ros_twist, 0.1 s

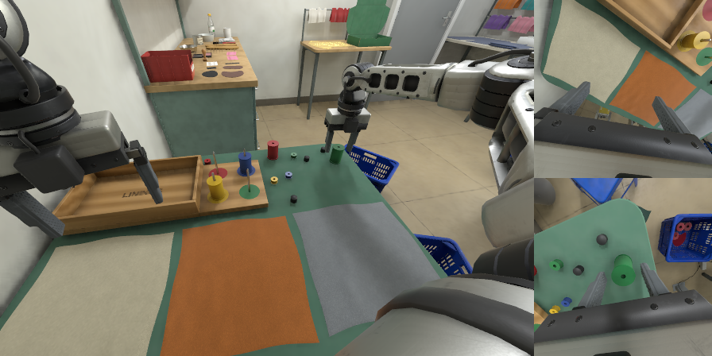R 484 -494 53, 0 0 -100, -42 -91 0, 60. L 370 70 195, 0 0 -100, 0 -100 0, 110. Base. Head -28 42. Camera 114 -39 410, 66 -35 -67, -47 -88 0

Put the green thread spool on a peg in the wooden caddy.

right_twist: {linear: {x: -0.001, y: 0.002, z: -0.064}, angular: {x: 0.00, y: 0.00, z: 0.00}}
right_gripper: {position: 0.060}
left_twist: {linear: {x: 0.000, y: 0.000, z: 0.000}, angular: {x: 0.00, y: 0.00, z: 0.00}}
left_gripper: {position: 0.110}
cmd_vel: {linear: {x: 0.000, y: 0.000}, angular: {z: 0.00}}
head: {pan: 0.00, tilt: 0.00}
